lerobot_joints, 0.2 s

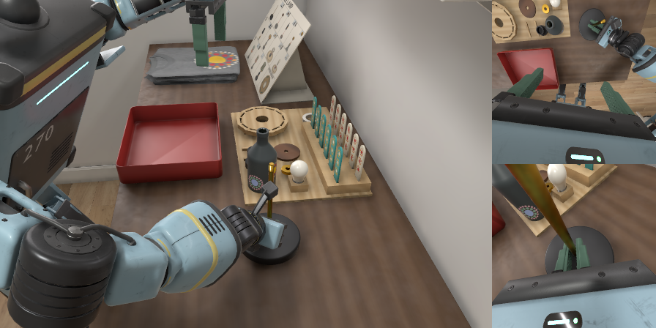R joints 113 25 -117 90 -68 10 -30, 553 25 47, 22 76 -61, 96 -28 0, 10. L joints 137 22 -68 96 113 -115 83, 425 83 414, 0 0 -100, 0 -100 0, 110. Torso joints 396. Base. Camera 633 -608 695, -16 78 -61, 98 20 -1
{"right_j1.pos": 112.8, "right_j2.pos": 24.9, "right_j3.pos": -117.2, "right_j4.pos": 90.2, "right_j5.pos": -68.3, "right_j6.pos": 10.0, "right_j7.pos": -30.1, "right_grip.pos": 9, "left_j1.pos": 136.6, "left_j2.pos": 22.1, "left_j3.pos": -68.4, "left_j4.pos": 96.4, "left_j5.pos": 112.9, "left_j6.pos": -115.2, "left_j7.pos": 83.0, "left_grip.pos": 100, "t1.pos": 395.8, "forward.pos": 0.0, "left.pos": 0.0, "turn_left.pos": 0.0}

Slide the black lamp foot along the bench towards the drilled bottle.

{"right_j1.pos": 126.0, "right_j2.pos": 16.8, "right_j3.pos": -136.6, "right_j4.pos": 98.7, "right_j5.pos": -66.6, "right_j6.pos": -7.2, "right_j7.pos": -18.4, "right_grip.pos": 0, "left_j1.pos": 136.7, "left_j2.pos": 22.2, "left_j3.pos": -68.3, "left_j4.pos": 96.8, "left_j5.pos": 113.0, "left_j6.pos": -115.1, "left_j7.pos": 83.2, "left_grip.pos": 100, "t1.pos": 396.0, "forward.pos": 0.1, "left.pos": 0.0, "turn_left.pos": 0.0}
